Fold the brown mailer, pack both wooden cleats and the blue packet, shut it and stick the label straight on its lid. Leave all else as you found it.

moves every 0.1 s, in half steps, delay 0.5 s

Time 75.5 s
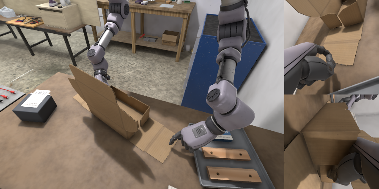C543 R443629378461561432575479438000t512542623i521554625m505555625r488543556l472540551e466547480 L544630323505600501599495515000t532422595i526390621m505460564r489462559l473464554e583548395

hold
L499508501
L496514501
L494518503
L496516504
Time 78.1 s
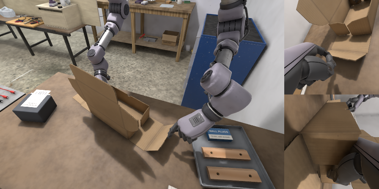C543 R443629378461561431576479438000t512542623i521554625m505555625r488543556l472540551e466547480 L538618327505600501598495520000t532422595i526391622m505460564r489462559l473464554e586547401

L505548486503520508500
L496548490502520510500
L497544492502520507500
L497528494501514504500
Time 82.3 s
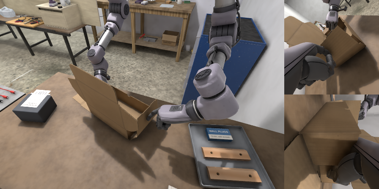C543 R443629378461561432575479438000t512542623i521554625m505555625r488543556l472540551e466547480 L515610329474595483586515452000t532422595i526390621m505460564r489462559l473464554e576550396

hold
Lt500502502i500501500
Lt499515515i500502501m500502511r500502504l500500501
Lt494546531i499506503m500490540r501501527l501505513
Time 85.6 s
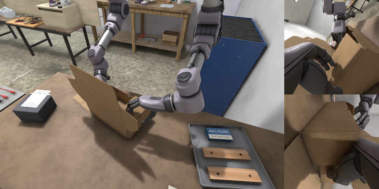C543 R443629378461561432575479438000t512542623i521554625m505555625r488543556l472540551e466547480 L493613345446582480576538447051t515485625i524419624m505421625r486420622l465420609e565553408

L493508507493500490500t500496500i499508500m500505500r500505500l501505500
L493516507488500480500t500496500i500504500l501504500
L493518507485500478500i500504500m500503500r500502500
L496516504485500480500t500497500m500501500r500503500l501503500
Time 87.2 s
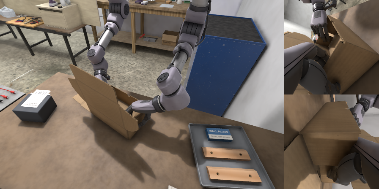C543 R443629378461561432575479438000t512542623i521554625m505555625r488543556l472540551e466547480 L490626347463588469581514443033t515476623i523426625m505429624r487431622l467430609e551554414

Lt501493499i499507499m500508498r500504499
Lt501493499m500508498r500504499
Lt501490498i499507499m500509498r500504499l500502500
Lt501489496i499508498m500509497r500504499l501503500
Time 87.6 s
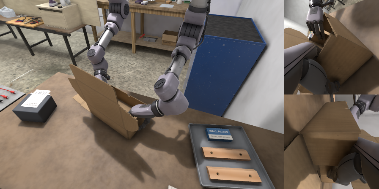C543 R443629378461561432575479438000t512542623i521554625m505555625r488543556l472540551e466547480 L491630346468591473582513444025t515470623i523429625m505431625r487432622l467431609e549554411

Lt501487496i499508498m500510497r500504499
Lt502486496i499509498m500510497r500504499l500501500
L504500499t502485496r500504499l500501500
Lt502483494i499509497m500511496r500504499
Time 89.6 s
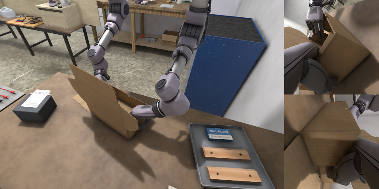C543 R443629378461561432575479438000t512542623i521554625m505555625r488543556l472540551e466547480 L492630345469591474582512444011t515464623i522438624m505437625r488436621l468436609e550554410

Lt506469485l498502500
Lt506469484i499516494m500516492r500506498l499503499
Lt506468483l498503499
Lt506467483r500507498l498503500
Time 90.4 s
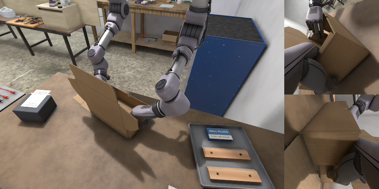C543 R443629378461561432575479438000t512542623i521554625m505555625r488543556l472540551e466547480 L492630345469591474582512444009t515463622i522439624m505438625r488437621l468436609e550554410

R500500500m500501500 L499512507475494503500t504486495i500505498l498502500
R500496500 L500512508472494503500t503489496i500504499m500510495r500503499l498501500
R500494500 L500518508470494502500t503491497i500502499m500509495l498501500
R500490500 L500520508470496502500t503492498i500501500m500508496
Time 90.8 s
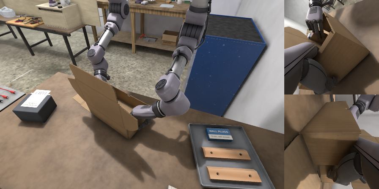C543 R443629378461561432575479438000t512542623i521554625m505555625r488543556l472540551e466547480 L493630345469591474582512444008t514462622i522440624m505439625r488437621l468436609e550554410

R499476507t500497500i500504500m500503500 L500518508479496502500m500507497r500501500
R495456517t501494500i501506500m500505499r500499503l500499502 L502516507t501489497i500502500m500502501r500499501
R491444527t501496500i500504500m500503499 L503514506496500501500
R489440529t501497500i500502500m500501500r500499505l500499504 Lt501490497m500502500
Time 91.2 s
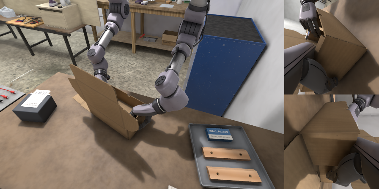C543 R443629378460561431576479438001t512540624i521555625m505557626r488543556l472540551e466547480 L492631345469585458584504445009t515464623i522439624m505439625r488438621l469438609e550553417

R491438530t501496500i500503500m500502500r500499505l500499504 L502514507r500501500
R491440527t501493500i501506500m500505500r500499505l500499504 Lt501491497
R493454521t501490500i501509500m500509500r500499504l500499504 Lt501492497
R496480510r500499503 Lr500501500
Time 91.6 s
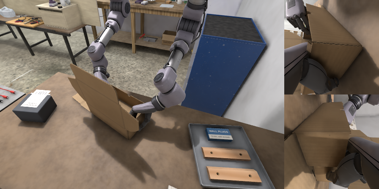C543 R442623379460560430576479438007t513537624i521559625m505560625r488542556l472540551e467545484 L492632345470579446585497448009t515465623i522440624m505441624r488439621l469438609e549552423

hold
hold
Lr500501500
hold
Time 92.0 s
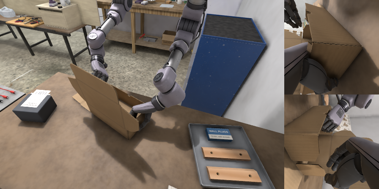C543 R440611385460560430576479439017t514532624i522563625m505563625r489541563l473538556e470540493 L492632345471579446585496448009t515464623i522440624m505440625r488439621l469438609e549552423

hold
hold
hold
R501500504 L502516507r500501500
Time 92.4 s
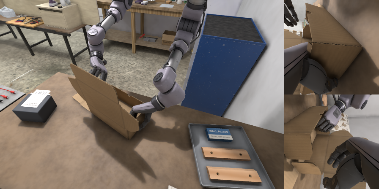C543 R440608386460559430576479438031t514524624i523570625m505570625r489540566l473538559e470539495 L492632345471579446586496448009t514464623i522440624m505441625r488440621l469438609e548552423

L500520506i500500499
L500522506t502492498
L502524507r500501500
L502524507i500500501m500501500
hold
Lr500502499
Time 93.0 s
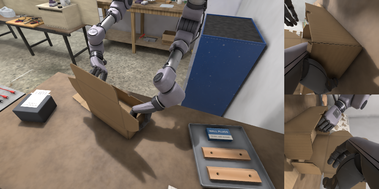C543 R440608386460559430576479438031t514524624i523570625m505570625r489540566l473538559e470539495 L492632345471579446586496448008t514464623i522441624m505441624r488441621l469438609e548552423

hold
hold
L503518506
L503514506
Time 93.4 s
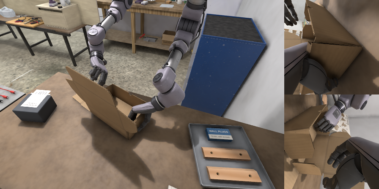C543 R440608387460559430576479438031t514524624i523570625m505570625r489540566l473538559e470538495 L492633345472579446586496449008t514464623i522441623m505441624r488441622l469438609e548552423

L503510506
L503504506
Lr500501500
Lt501491498i500501500m500503499
hold
R500502500 L501506504i500502500m500504499r500503499
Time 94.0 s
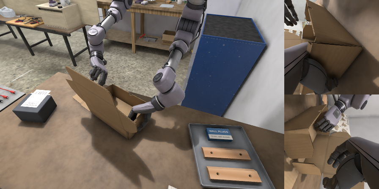C543 R440608387460559430576479438031t514524624i523570625m505570625r489540566l473538559e470539495 L492633345471579446586496449008t514465623i522442623m505441625r488442621l469438609e548552423

hold
L501510504
L503516503t501491497
L503518503
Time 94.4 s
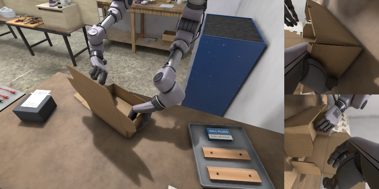C543 R440608387460559430576479438031t514524624i523570625m505570625r489540566l473538559e470539495 L492632346471579446585496448007t515463623i522441624m505441625r488441622l469438609e549552423

L503522503t502491497r500502499
L503526503
R501500501 L503530503r500501500
hold
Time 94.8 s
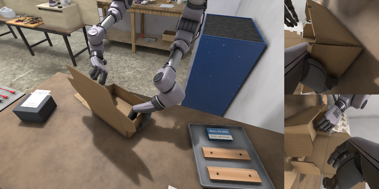C543 R440608387460559430576479438031t514524624i523570625m505570625r489540566l473538559e470539495 L492632346470579446585496448006t515463624i521442624m505442625r488441622l469438609e549552423

hold
hold
hold
hold
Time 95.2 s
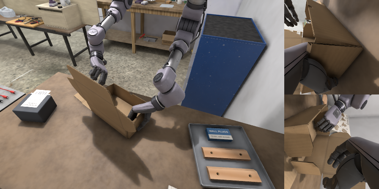C543 R440608387460559430576479438031t514524624i523570625m505570625r489540566l473538559e470539495 L492633346471579446586497448006t514463623i521443624m505442625r488441621l469438609e548552423

L503526503
L503522503
L503516503
L503512503
L503508503
L503504503
Lr500502499
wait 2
L503510503496502501500
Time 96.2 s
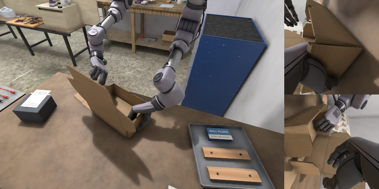C543 R440608387460559430576479438031t514524624i523570625m505570625r489540566l473538559e470539495 L492632346471579446585496448006t514463623i521443624m505442625r488441622l469438609e548552423

L503514503494502500500i500501499
L501520504496500499500t501491497
L501524504494500497500r500501500
L501528504
L501532504493502499500
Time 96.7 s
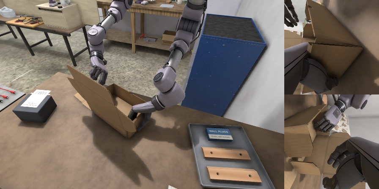C543 R440608387460559430576479438031t514524624i523570625m505570625r489540566l473538559e470539495 L492632346470579446585496448006t515463623i521442624m505442625r488441622l469438609e549552423

hold
hold
hold
hold
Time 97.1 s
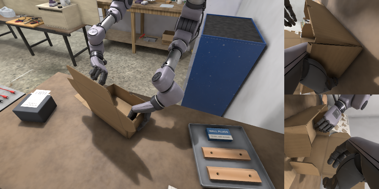C543 R440608386460559430576479438031t514524624i523570625m505570625r489540566l473538559e470538495 L492633346472579445585493448006t514463623i521442623m505442625r488441621l469438609e547552423

hold
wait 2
L501528504
L501522504
L501518504
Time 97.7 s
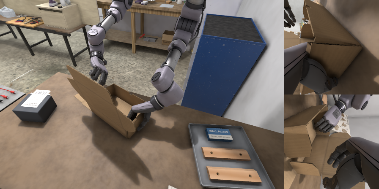C543 R440608386460559430576479438031t514524624i523570625m505570625r489540566l473538559e470539495 L492633346472579445585493447006t514463623i521442623m505442625r488441622l469438609e547552424

L501514504
L501508504
L501506504
L501504504i500501500r500502499
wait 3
L500510503
L500516503
L500520503
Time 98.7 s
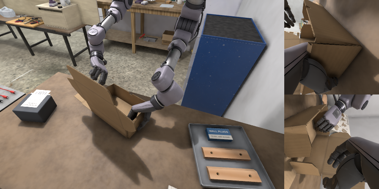C543 R440608387460559430576479438031t514524624i523570625m505570625r489540566l473538559e470539495 L492632346473578444584492447006t515463623i521442624m505442625r488441622l469438609e547552424

L500526503
L501530504
L503534503
L503536503
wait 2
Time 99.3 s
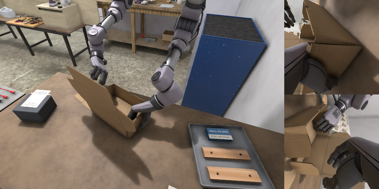C543 R440608387460559430576479438031t514524624i523570625m505570625r489540566l473538559e470538495 L492633346473578444584492447006t515463623i521442623m505442625r488441621l469438609e547552424

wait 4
L503528503496502501500t501493498i500499501m500502499
L501522504496504504500t501495499i500498502m500501500r500501500
L501514504494504506500t501496499i500497501
L500508503495504509500t501496499l500499500
L500504500492504511500t501497499i500496501m500501500
L500502497488502513500
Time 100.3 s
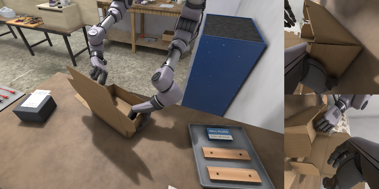C543 R440608386460559430576479438031t514524624i523570625m505570625r489540566l473538559e470539495 L492633346472579445585493447006t515463623i521443623m505442625r488442621l469438609e547552424

L499500499485502516500t500497499
L499498499485502516500m500501499
Lt499497499
L503504500493502507500
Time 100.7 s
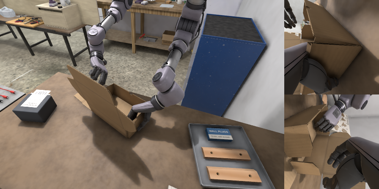C543 R440608386460559430576479438031t514524624i523570625m505570625r489540566l473538559e470539495 L492632346470578445584494446008t515464624i522441624m505442625r488442621l469438609e548552423

hold
Lm500501500r500499500
Lt500495499r500501500
L501510501t500491498i500502500m500503499
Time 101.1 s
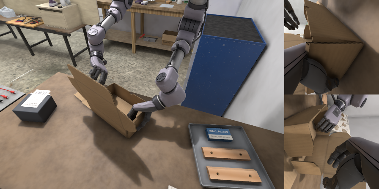C543 R440608387460559430576479438031t514524624i523570625m505570625r489540566l473538559e470539495 L491631345464572441584497446010t516465624i522439624m505442625r488442621l469437609e551552423

L503514503t500489497i500504499
L501518504r500502499
L501520504t501490497
L500524506
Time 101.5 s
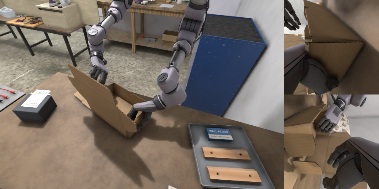C543 R440608387460559430576479438031t514524624i523570625m505570625r489540566l473538559e470539495 L491630345463571440584498446010t515465624i522439624m505441625r488441622l469437609e552552423

L500526506r500501500
hold
hold
L499524504
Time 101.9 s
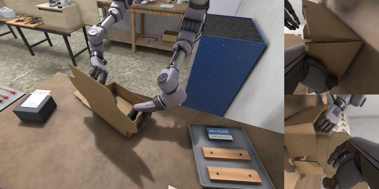C543 R440608386460559430576479438031t514524624i523570625m505570625r489540566l473538559e470538495 L491631344464572440584497446006t514463623i521442624m505442625r488442622l469437609e551552423

hold
hold
L499518504493502507500t504484494i500505498m500505498r500503499
L499514504493502504500t505475488i499510496m500508496r500504498l500501500
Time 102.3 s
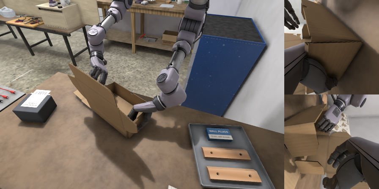C543 R440608386460559430576479438031t514524624i523570625m505570625r489540566l473538559e470539495 L491631344465573441584497446006t514463623i521442624m505442625r488442622l469437609e551552423

L499510504494502503500t505475488
L497506503497502503500
L497506503501502501500r500503499l500501500
L497508503507502498500
L497510503513502496500t505475488
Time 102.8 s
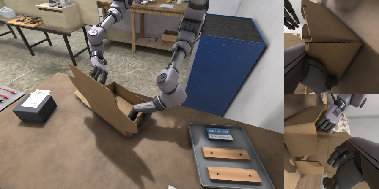C543 R440608386460559430576479438031t514524624i523570625m505570625r489540566l473538559e470539495 L492631344465573442584497446005t513462623i521442624m505442625r488442622l469437609e551552423

L499512501517500494500
L499512501517500494500
L499514501517500491500
L499514501518500490500
